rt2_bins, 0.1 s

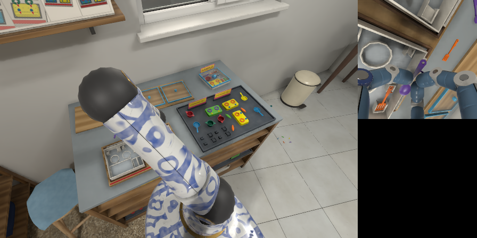R 492 54 68, 45 11 -89, 89 -5 45, 4, tips 0 -15 133, 6 4 133, -7 4 132. Base. Camera 6 119 781, 55 -27 -79, -44 -90 0

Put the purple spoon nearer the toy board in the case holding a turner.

0 128 128 128 128 128 128 255 128 128 128 128 128 128 128 128 128 128 128 128
